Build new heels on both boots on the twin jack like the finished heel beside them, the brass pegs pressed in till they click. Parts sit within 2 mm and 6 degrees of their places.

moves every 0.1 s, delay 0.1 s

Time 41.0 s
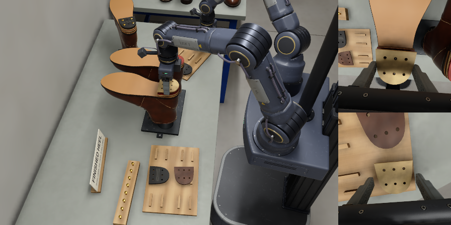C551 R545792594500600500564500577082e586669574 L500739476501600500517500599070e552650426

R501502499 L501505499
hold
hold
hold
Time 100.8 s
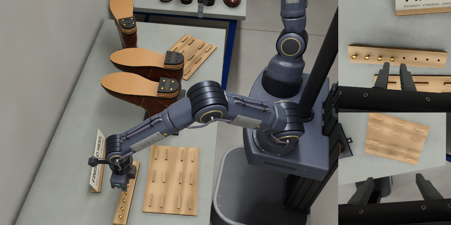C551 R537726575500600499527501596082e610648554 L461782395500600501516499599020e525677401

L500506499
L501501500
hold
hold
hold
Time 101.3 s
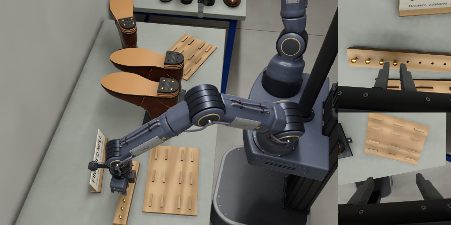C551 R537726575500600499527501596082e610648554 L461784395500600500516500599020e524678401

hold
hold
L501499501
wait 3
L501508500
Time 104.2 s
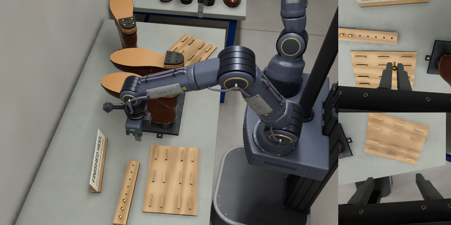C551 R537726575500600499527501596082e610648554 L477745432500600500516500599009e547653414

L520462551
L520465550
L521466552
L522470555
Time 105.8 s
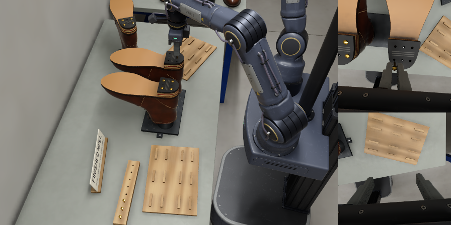C551 R537726575500600499527501596082e610648554 L508727508500600500516500599009e553653445

hold
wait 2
L501499498
L501499497
hold
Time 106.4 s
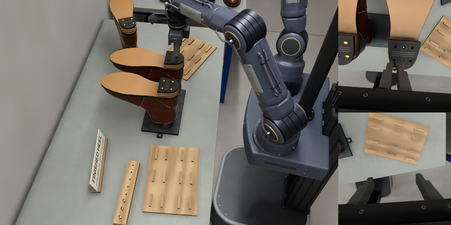C551 R537726575500600499527501596082e610648554 L508727508500600500516500599009e553652445

hold
hold
L500504500
L500508500
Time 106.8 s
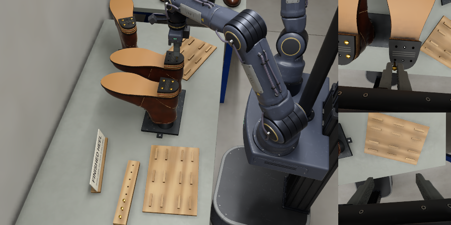C551 R537726575500600499527501596082e610648554 L508728507500600500516500599009e553653445

L500509500
L500508499
L501505499
hold
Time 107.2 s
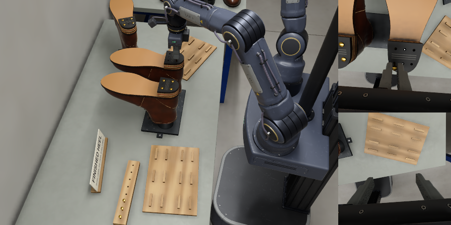C551 R537726575500600499527501596082e610648554 L508731508500600500516500599009e552653445

hold
hold
L501504499
L500509499500500500511
L500507498
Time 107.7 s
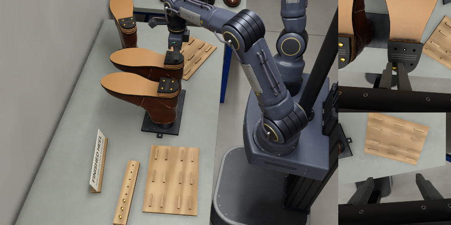C551 R537726575500600499527501596082e610648554 L508733508500600500516500599009e552654446

hold
hold
hold
hold
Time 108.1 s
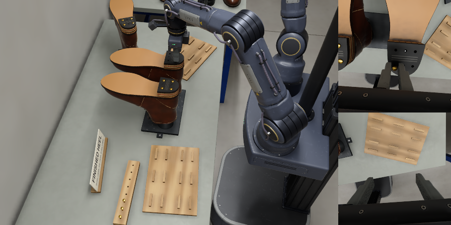C551 R537726575500600499527501596082e610648554 L508734508500600500516500599020e552654446

L501498499
L501494498
L501491496
L500493492
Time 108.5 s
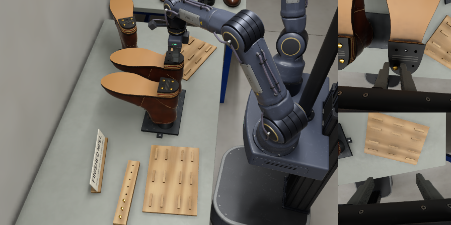C551 R537726575500600499527501596082e610648554 L508732507500600500516500599020e552653445

L500499488
L500510490
L500518496
L500519498
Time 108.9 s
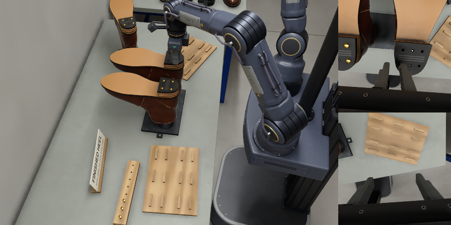C551 R537726575500600499527501596082e610648554 L508734504500600501516499599020e552653443

L500514498
L500502497
L498492493
L494487482
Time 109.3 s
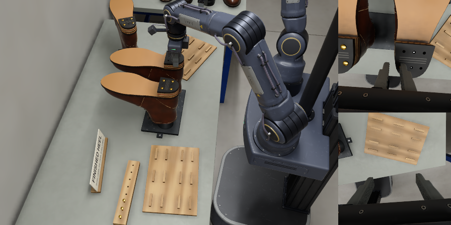C551 R537727575500600499527501596082e610648554 L507735503500600500516500599020e552653442

L490487470
L485490456
L481491444
L480494441
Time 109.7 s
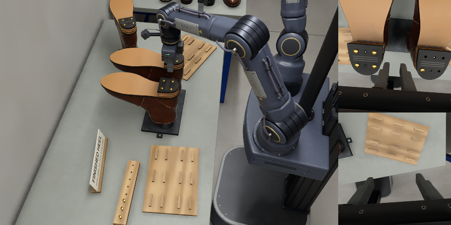C551 R537726575500600499527501596082e610648554 L500730485500600500516500599020e553650431

L479498441
L478502441
L479506440
L479512442
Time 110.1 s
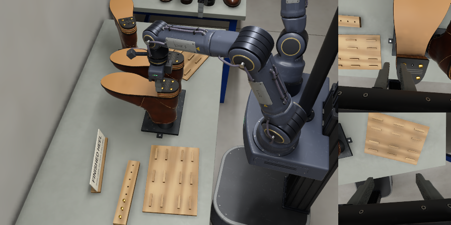C551 R537726575500600499527501596082e610648554 L490731460500600500516500599020e553649420

L479518443
L480524444
L481527446
L482529447
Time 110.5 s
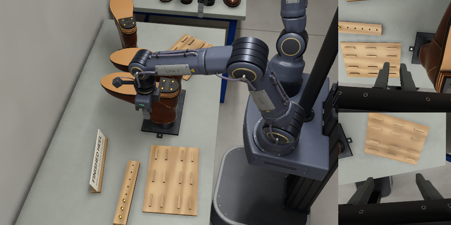C551 R537726575500600499527501596082e610648554 L480741436501600500516500599020e549652413

L482531448
L482533450
L482533451
L483534452
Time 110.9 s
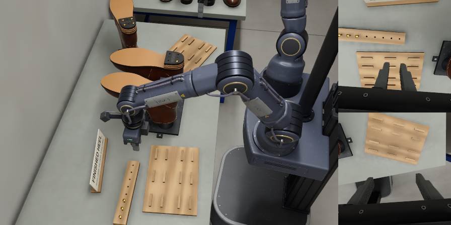C551 R537726575500600499527501596082e610648554 L471755414501600500516500599020e540659408

L483536453
L484539454
L485539458
L488536466
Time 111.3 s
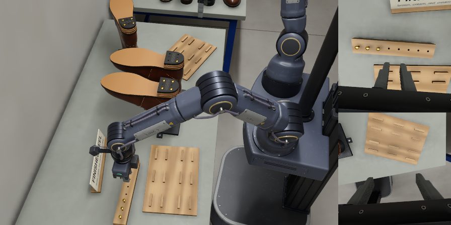C551 R537726575500600499527501596082e610648554 L463772395501600500516499599020e529672401

L491531476
L496522486
L499514494
L500506499
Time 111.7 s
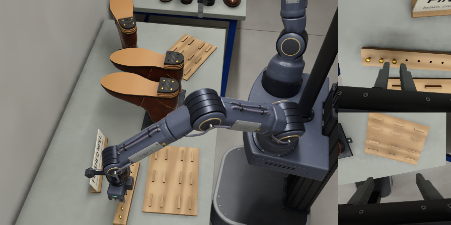C551 R537726575500600499527501596082e610648554 L460783387500600500516500599020e524680398

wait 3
L501499500
hold
L501499501
hold
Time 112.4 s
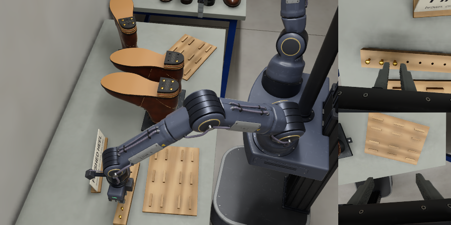C551 R537726575500600499527501596082e610648554 L460784388500600500516500599020e524680398

hold
hold
L501508500
L501515500
L501514500
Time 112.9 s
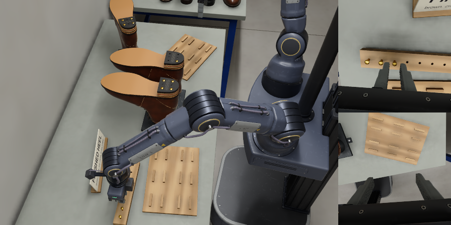C551 R537726575500600499527501596082e610648554 L460786388500600500516500599020e523682398

L501506500499499501480
L501502501
L501500501500500500500
hold
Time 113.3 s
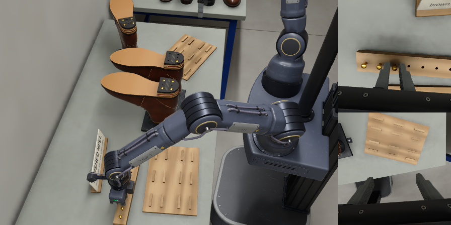C551 R537726575500600499527501596082e610648554 L460789388499600499515501599010e522683398

L501498500
L501494500
L501487500
L501477501
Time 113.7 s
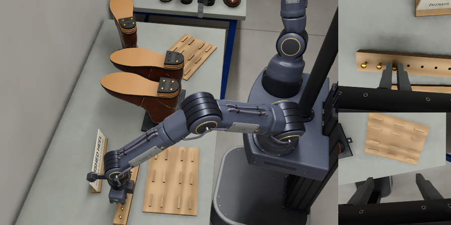C551 R537726575500600499527501596082e610648554 L460787388500600500515500599009e523681398

L503467505
L508458520
L513453537
L517452547
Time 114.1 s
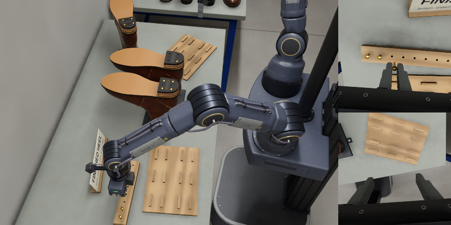C551 R537726575500600500527501596082e610648554 L462773393500600500515500599009e530670402

L518454549
L518458548
L518458550
L519458552
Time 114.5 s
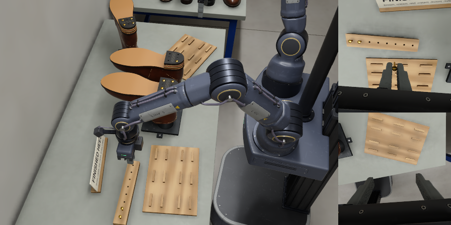C551 R537726575500600499527501596082e610648554 L470753415500600499515501599009e542657409

L519460551
L519461553
L519462553
L520465554
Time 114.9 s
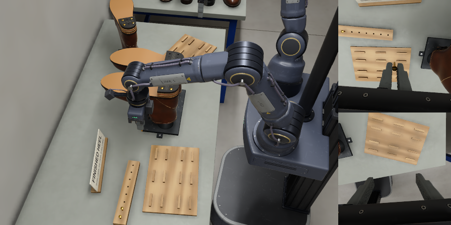C551 R537726575500600499527501596082e610648554 L479736437500600499515501599009e550651414

L520468555
L521472557
L521476559
L522483560
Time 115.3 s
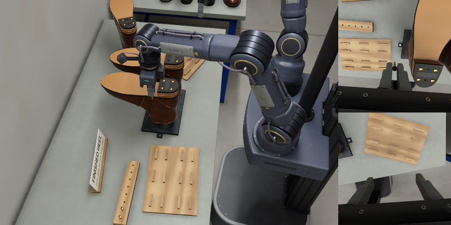C551 R537726575500600499527501596082e610648554 L488723462500600499515501599009e554649422

L522491562
L523498564
L523504563
L523509562
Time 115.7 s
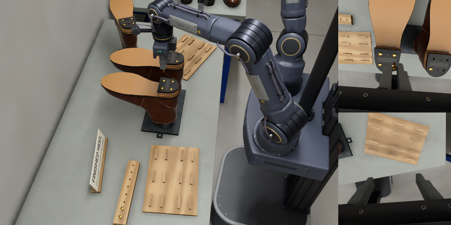C551 R537726575500600499527501596082e610648554 L499720489500600499515501599009e553650436

L522512559
L518512549
L513511536
L509509523
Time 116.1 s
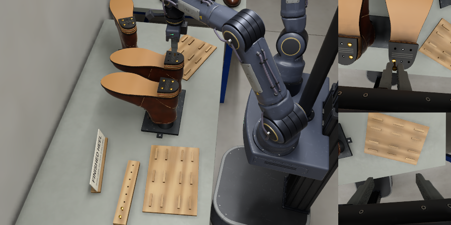C551 R537726575500600499527501596082e610648554 L508725512500600499515501599009e552655450

L506506512
L503503505
hold
hold
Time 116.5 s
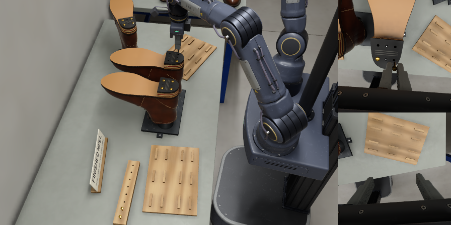C551 R537726575500600499527501596082e610648554 L510727518500600499515501599009e552656453

hold
hold
hold
L501499497
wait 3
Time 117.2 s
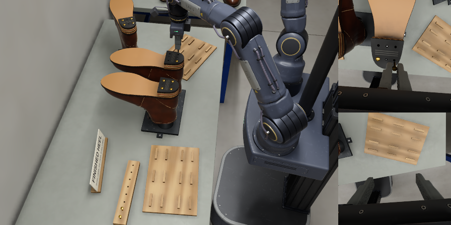C551 R537726575500600499527501596082e610648554 L510727517500600500515500599009e552656452

L500503499
L500507498
L500509498
L501508499
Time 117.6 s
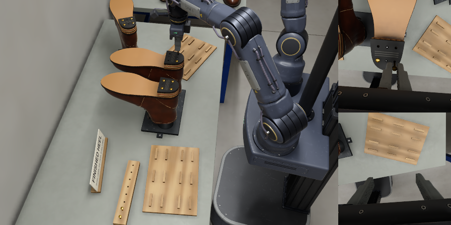C551 R537726575500600499527501596082e610648554 L509730517500600499515501599009e552656453

L501504499
hold
hold
L501505498
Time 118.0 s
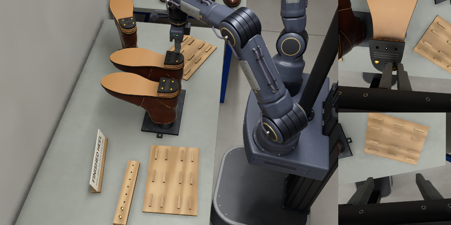C551 R537726575500600499527501596082e610648554 L510731517500600499515501599009e552656453

L501509499501500500511
L500506499
hold
hold
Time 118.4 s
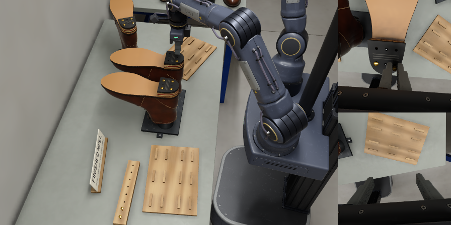C551 R537726575500600499527501596082e610648554 L510733517500600500515500599009e551657453

hold
L501500499
L501499498
L501494497
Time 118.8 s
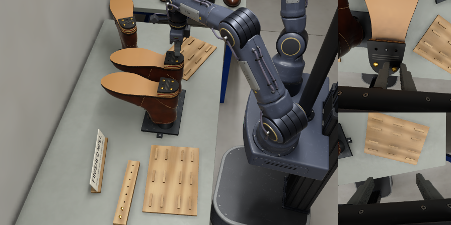C551 R537726575500600499527501596082e610648554 L510734517500600500515500599020e551657453

L501491496
L501493492
L500499488
L499510490
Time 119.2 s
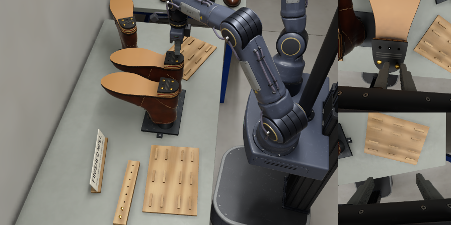C551 R537726575500600499527501596082e610648554 L509732514500600500515500599020e552655450

L500518495
L501519498
L500515497
L499501495
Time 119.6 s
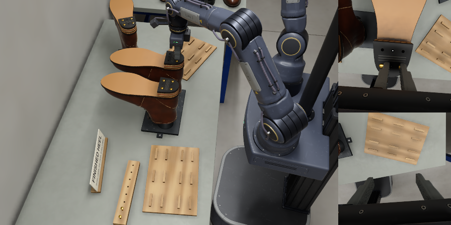C551 R537726575500600499527501596082e610648554 L509736514500600502515498599020e551655450

L498492492
L494486481
L491484469
L486487454
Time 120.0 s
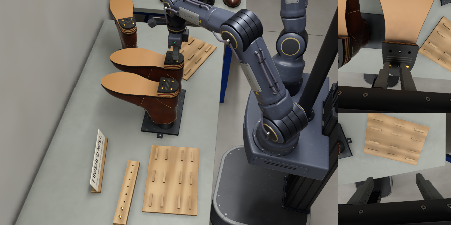C551 R537726575500600499527501596082e610648554 L506731507500600501515499599020e552653445

L482489444
L480492439
L481496439
L480500438
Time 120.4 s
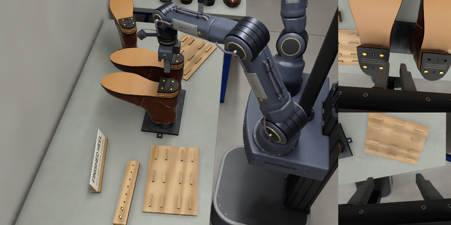C551 R537726575500600499527501596082e610648554 L497728482500600501515499599020e553650429

L480504438
L480509439
L480513441
L481517441
